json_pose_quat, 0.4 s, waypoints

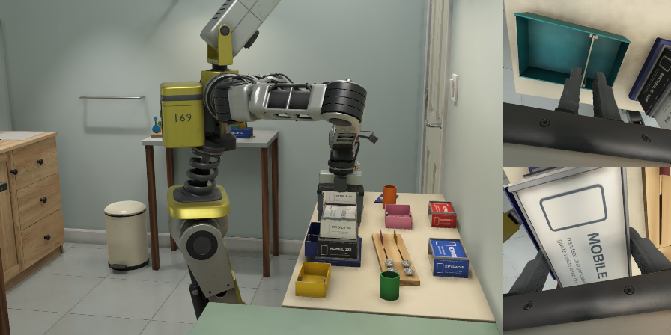R 328 -191 100, -3 -3 -100, 94 -34 -1, 89. L 507 292 86, 1 0 -100, -38 -93 0, 16. Base. Camera -120 -1643 577, 14 97 -22, 99 -15 -2
{"right": {"position": [0.328, -0.191, 0.100], "rotation": [0.006, 0.817, 0.576, -0.020], "gripper": 0.089}, "left": {"position": [0.507, 0.292, 0.086], "rotation": [0.000, -0.981, 0.192, -0.007], "gripper": 0.016}, "base": [0.000, 0.000, 0.000]}

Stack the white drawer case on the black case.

{"right": {"position": [0.328, -0.193, 0.097], "rotation": [-0.004, 0.817, 0.577, -0.004], "gripper": 0.087}}
